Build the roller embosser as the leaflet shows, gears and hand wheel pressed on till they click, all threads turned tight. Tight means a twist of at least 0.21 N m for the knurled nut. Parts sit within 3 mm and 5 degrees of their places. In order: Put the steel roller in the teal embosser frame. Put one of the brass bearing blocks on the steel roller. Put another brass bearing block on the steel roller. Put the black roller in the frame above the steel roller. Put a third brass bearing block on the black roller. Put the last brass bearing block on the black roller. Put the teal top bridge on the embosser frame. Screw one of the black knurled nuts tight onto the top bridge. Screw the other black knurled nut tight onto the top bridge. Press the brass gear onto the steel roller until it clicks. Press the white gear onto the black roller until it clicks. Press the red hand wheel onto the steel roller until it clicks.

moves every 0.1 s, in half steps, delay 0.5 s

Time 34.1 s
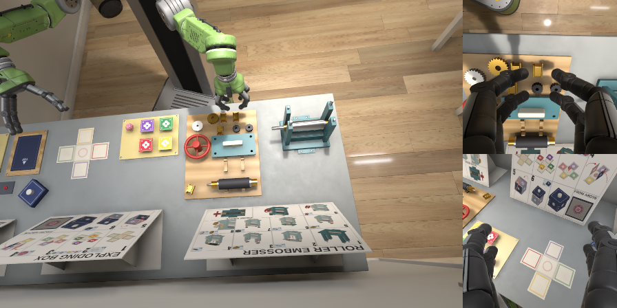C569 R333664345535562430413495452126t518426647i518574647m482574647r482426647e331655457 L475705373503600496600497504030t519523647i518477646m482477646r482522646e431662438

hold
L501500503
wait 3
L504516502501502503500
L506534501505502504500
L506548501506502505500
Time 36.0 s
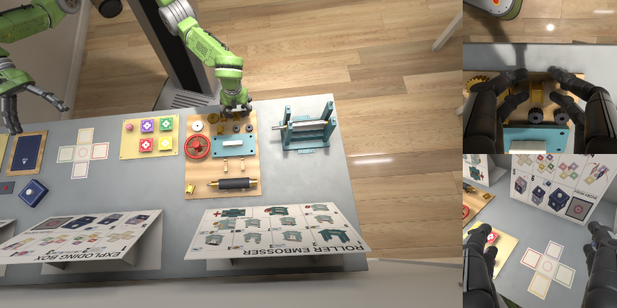C569 R333664345535562430413495452126t518426647i518574647m482574647r482426647e331655457 L476722374500600500600500503030t519523647i518477646m482477646r482522646e432667437

hold
hold
Lm500509500r500490500
Lm500516496r500483495
Lm500516495r500483494
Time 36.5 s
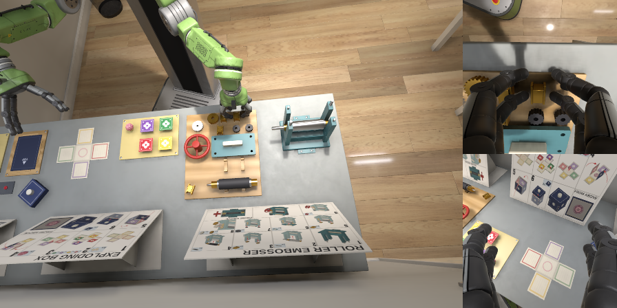C569 R333664345535562430413495452126t518426647i518574647m482574647r482426647e331655457 L476723374500600500600500503030t519523647i518477646m482477646r482522646e432668437

Lm500518492r500482492
Lr500482492
hold
hold
hold
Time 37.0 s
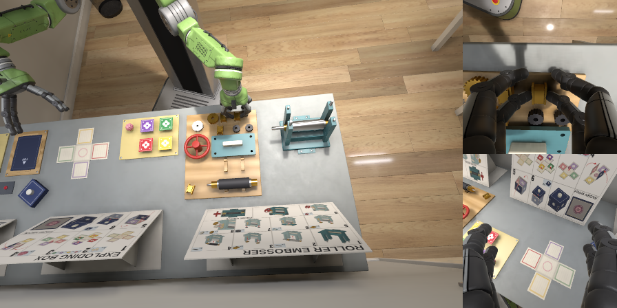C569 R333664345535562430413495452126t518426647i518574647m482574647r482426647e331655457 L476723374500600500600500503030t519523647i518477646m482482646r482516646e432668437

hold
L499478502
L499454502
L502424501
L504404500
L519388489497500496500
L536382477494500495500
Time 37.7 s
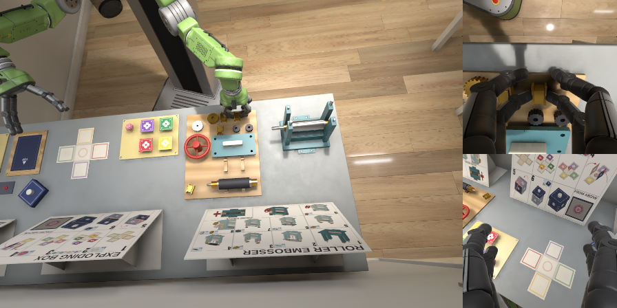C569 R333664345535562430413495452126t518426647i518574647m482574647r482426647e331655457 L476723374500600500600500503030t519523647i518477646m482483646r482516646e432668437

L560388465488500492500
L577402456487500489500
L591416451487498489500
L600426451489498490500
L610444453495498493500
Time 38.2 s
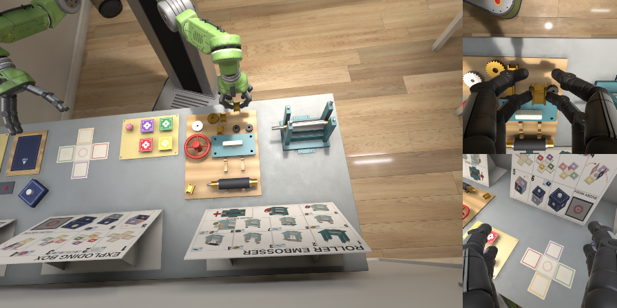C569 R333664345535562430413495452126t518426647i518574647m482574647r482426647e331655457 L478701373502600498600498503030t519523647i518477646m482483646r482516646e434661435

L613464460501498498500
L598500468508498506500
L570532479513498511500
L537546489514500512500e541484467
L512540499511500510500e520492481
